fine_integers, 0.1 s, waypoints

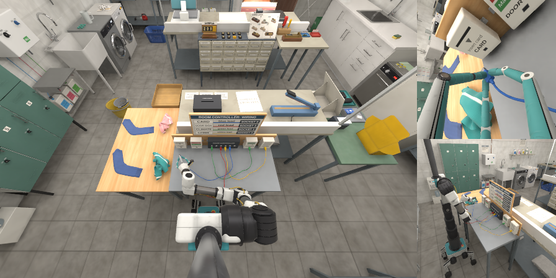R 479 230 944, 76 35 -54, -50 -22 -84, 7, tips 0 -5 196, 11 4 198, -11 4 198. Base. Head 0 60. Camera 40 -4 2019, 50 0 -87, 0 -100 0
47948,22971,94383,-18611,12068,-6506,684,0,-545,19612,1111,417,19814,-1138,423,19823,0,0,0,-17,10515

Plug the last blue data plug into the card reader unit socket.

51841,24144,92452,-16736,15414,-8329,2075,0,630,19083,-2191,-714,18313,2150,-631,18316,1,-4,1,24,10533
